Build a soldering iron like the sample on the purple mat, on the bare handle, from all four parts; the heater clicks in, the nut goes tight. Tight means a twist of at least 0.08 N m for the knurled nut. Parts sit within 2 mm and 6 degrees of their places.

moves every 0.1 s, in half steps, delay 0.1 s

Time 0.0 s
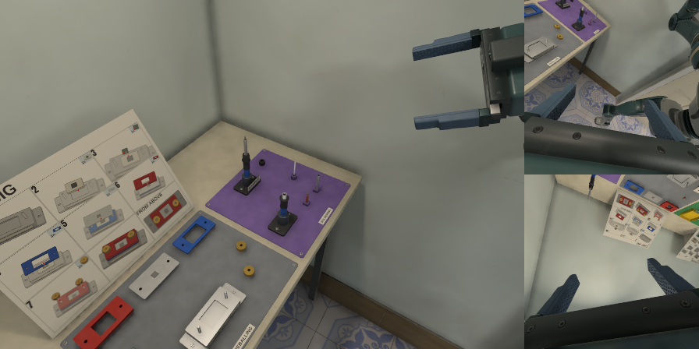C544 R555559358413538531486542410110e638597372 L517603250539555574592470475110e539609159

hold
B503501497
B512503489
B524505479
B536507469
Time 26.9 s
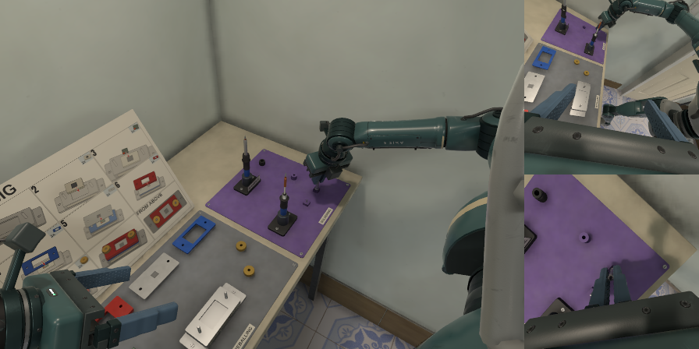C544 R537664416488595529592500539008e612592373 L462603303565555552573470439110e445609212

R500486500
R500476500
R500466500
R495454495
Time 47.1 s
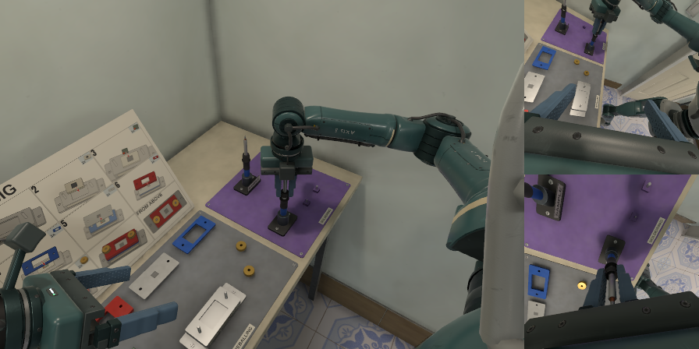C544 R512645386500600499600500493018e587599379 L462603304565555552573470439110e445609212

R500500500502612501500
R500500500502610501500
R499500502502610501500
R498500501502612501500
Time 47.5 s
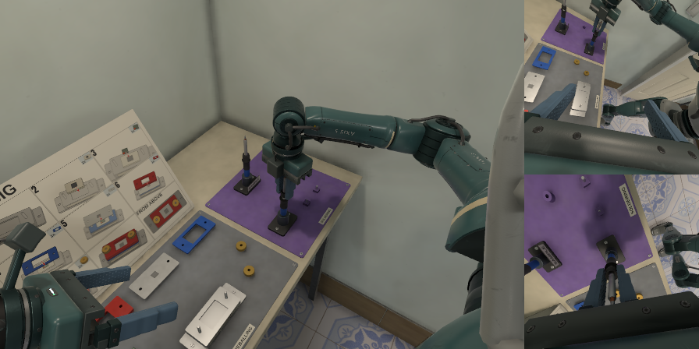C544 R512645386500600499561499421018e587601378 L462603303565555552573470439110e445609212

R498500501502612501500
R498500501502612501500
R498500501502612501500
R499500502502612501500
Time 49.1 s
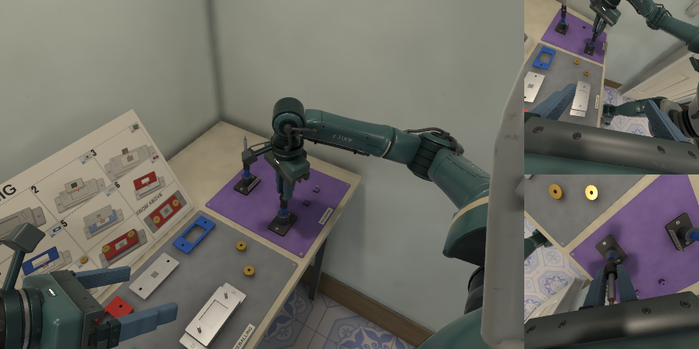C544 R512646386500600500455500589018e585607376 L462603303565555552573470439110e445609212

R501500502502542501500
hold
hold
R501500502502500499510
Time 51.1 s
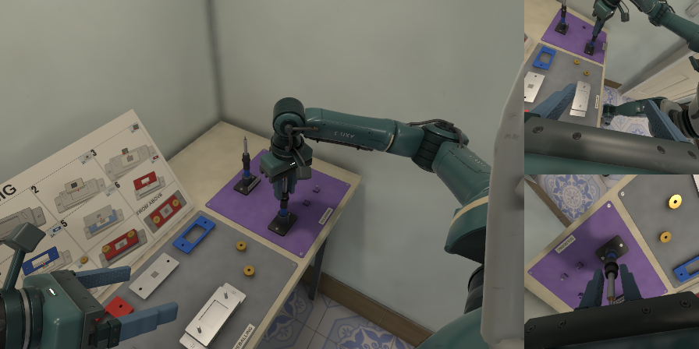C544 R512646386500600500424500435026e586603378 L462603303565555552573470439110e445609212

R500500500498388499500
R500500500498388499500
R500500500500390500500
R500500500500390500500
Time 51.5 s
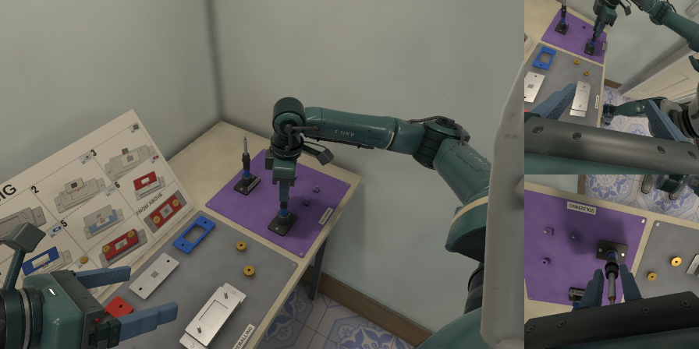C544 R512646386500600500497500400026e587601378 L462603303565555552573470439110e445609212

R500500500500388500500
R500500500498388499500
R500500500498390499500
R500500500500390500500
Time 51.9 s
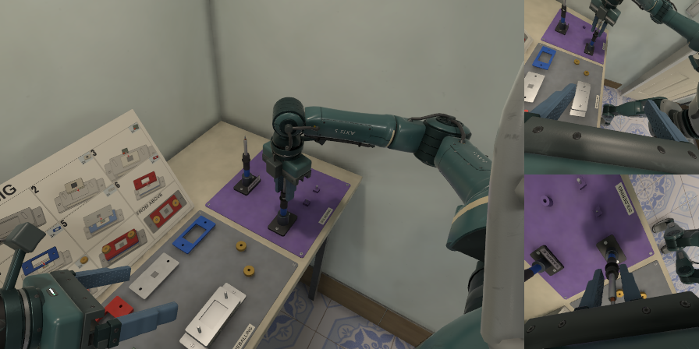C544 R512646386500600499572499431026e587600378 L462603303565555552573470439110e445609212

R500500500500388500500
R500500500498388499500
R500500500498390499500
R500500500500390500500
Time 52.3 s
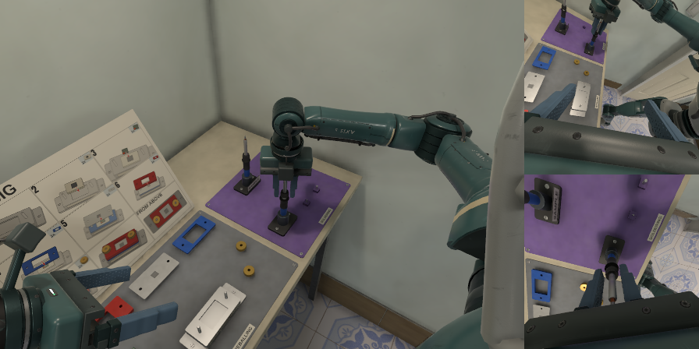C544 R512646386501600499600500507026e587598379 L462603303565555552573470439110e445609212

R500500500500390500500
R500500500500390500500
R500500500500390500500
R500500500500396500500
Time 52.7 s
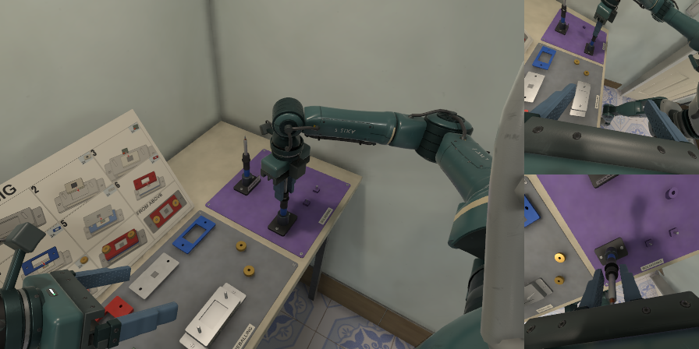C544 R512646386500600500563500578026e587597379 L462603303565555552573470439110e445609212

R500500500500434500500
hold
hold
R500500500500500500474
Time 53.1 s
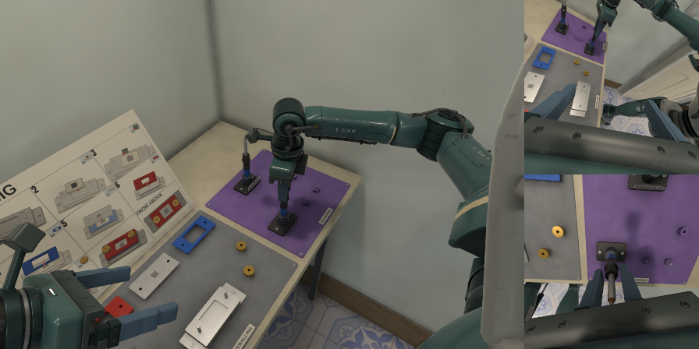C544 R512646386500600500528500596026e587597379 L462603303565555552573470439110e445609212

hold
hold
hold
R500500500500508500500
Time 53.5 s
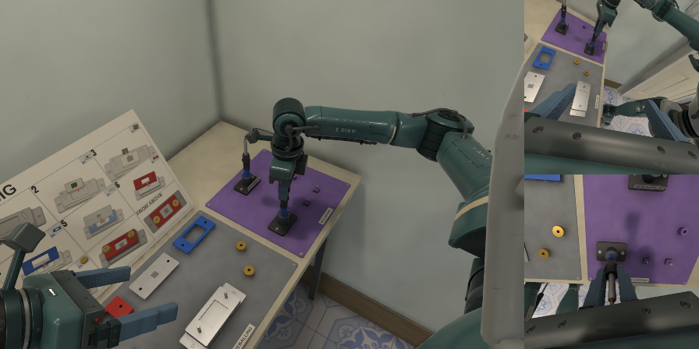C544 R512646386500600500527500596018e587597379 L462603303565555552573470439110e445609212

R500500500500546500500
R500500500500588500500
R500500500500608500500
R500500500500612500500
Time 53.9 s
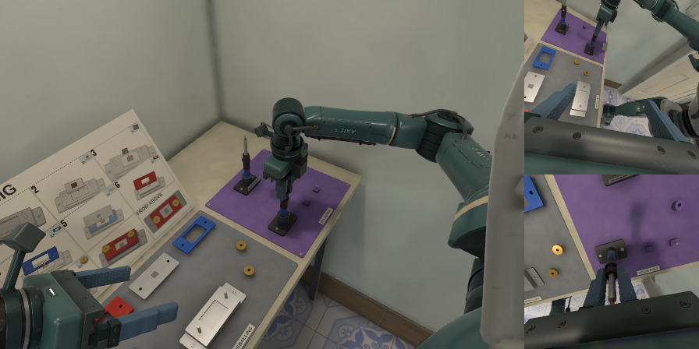C544 R512646386500600500573500568018e587598379 L462603303565555552573470439110e445609212

R500500500500612500500
R500500500500610500500
R500500500500612500500
R500500500502612501500
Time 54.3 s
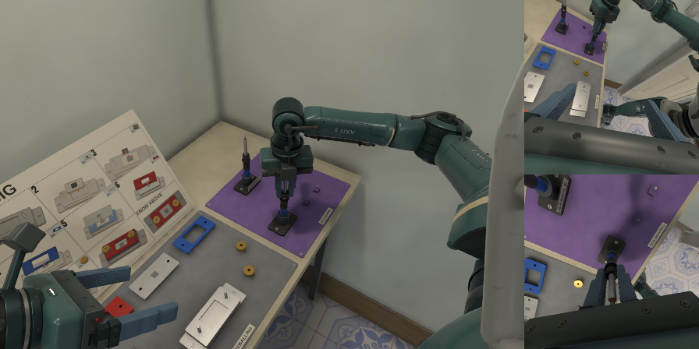C544 R512646386501600499600499501018e587599379 L462603303565555552573470439110e445609212

R500500500502612501500
R498500499500612500500
R498500499500610500500
R498500499502610501500
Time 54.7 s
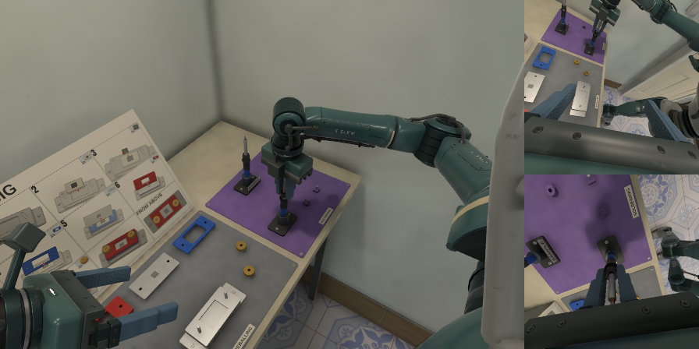C544 R512646386500600499560499420018e587600378 L463603303565555552573470439110e445609212

R498500499502612501500
R498500499502612501500
R498500499502612501500
R498500499502610501500
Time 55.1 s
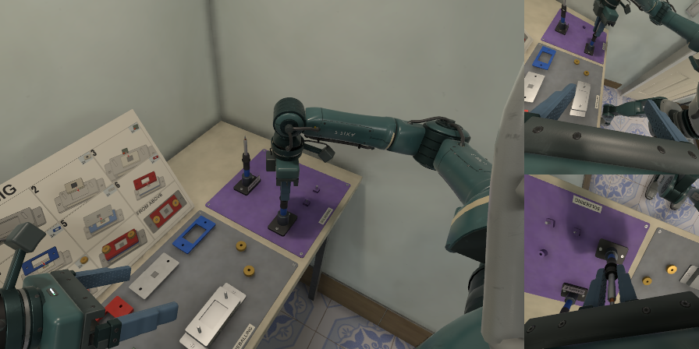C544 R512646386500600499491499400018e587601378 L463603304565555552573470439110e445609212

R498500501502610501500
R498500501502610501500
R498500501502612501500
R498500501502614501500
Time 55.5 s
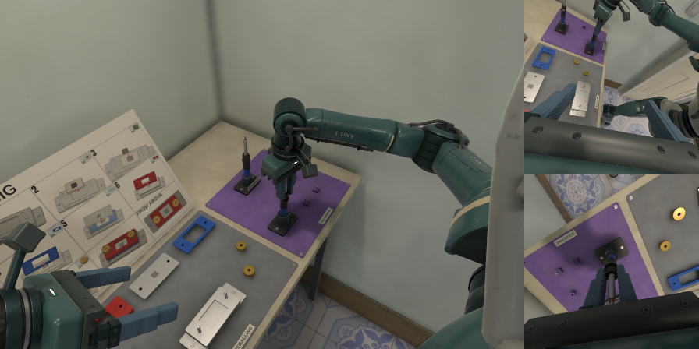C544 R512646385500600499420499440018e587603378 L463603303565555552573470439110e445609212

R499500502502612501500
R499500502502612499500
R499500502502612499500e494502500
R499500502502612499500
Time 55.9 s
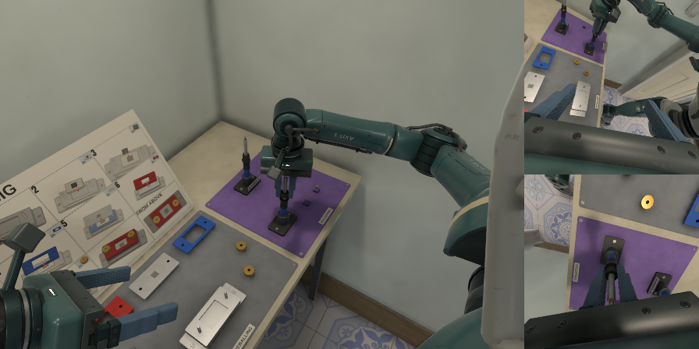C544 R512646385500600500402500520018e586605377 L462603303565555552573470439110e445609212

R499500502502610501500
R499500502502610501500
R499500502502612501500
R500500500502606501500
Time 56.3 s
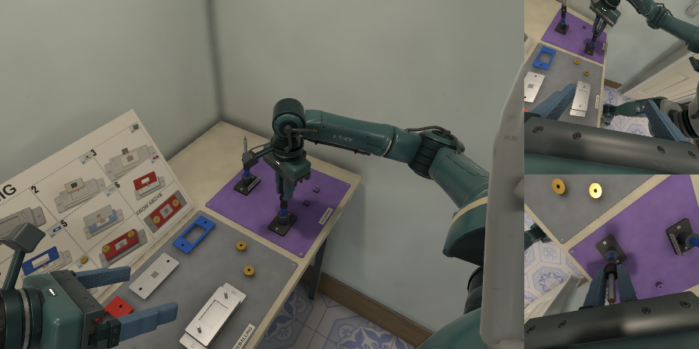C544 R512646386500600500449500586018e586606377 L462603303565555552573470439110e445609212

R500500500500566500500
R500500500500524500500
hold
hold
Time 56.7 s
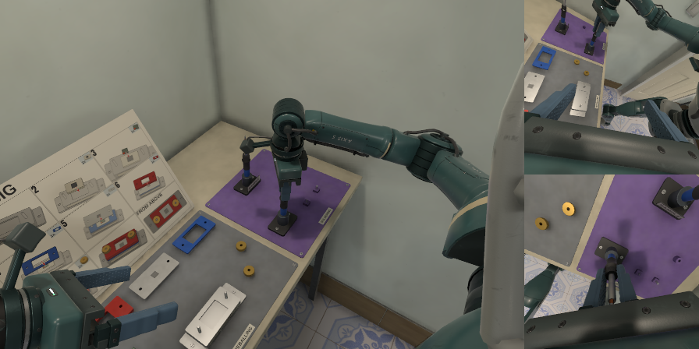C544 R512646386500600500486500599018e585608376 L462603303565555552573470439110e445609212

R500500500500500500510
R500500500500500500508
hold
hold
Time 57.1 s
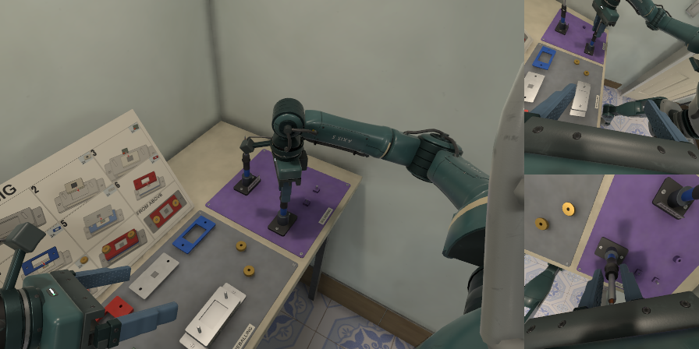C544 R512646386500600500486500599026e585608376 L462603303565555552573470439110e445609212

R500500500500492500500
R500500500500456500500
R500500500500418500500
R500500500500400500500
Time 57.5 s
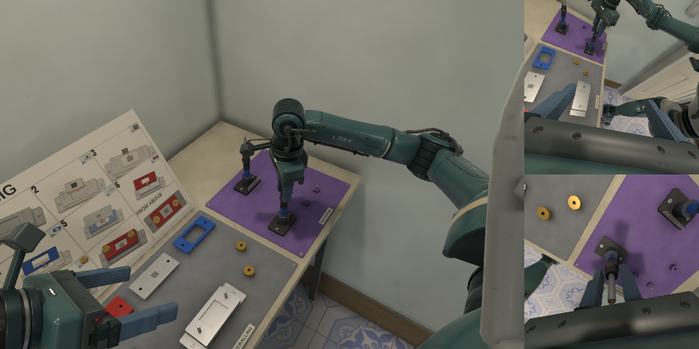C544 R512646386500600500464500593026e585607376 L462603303565555552573470439110e445609212

R500500500500396500500
R500500500500396500500
R500500500500396500500
R500498500500396500500
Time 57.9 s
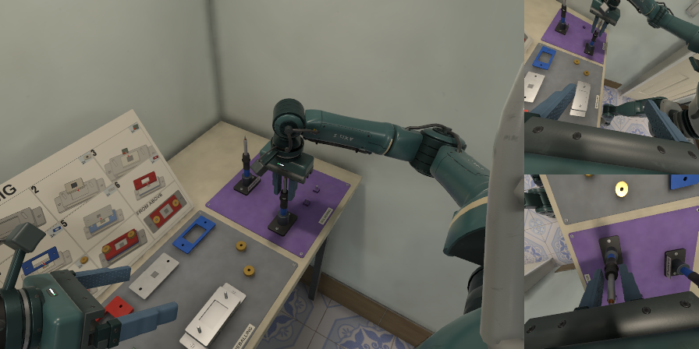C544 R512646386500600501405499532026e586604377 L462603303565555552573470439110e445609212

R500500500500396500500
R500500500500396500500
R500500500500396500500
R500500500498398499500
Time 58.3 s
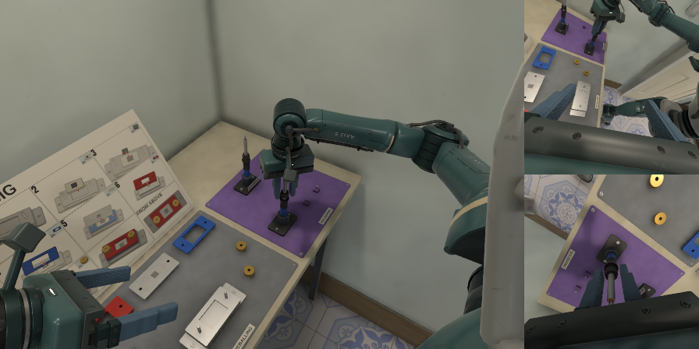C544 R512646386499600500406499465026e587603378 L462603303565555552573470439110e445609212

R500500500498396499500
R500500500500396500500
R500500500500396500500
R500500500500396500500
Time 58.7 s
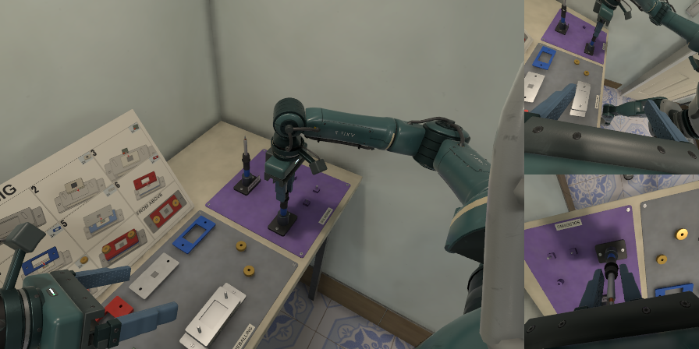C544 R512646386499600500458499409026e587601378 L462603303565555552573470439110e445609212

R500500500500396500500
R500500500500394500500
R500500500500396500500
R500500500498396499500
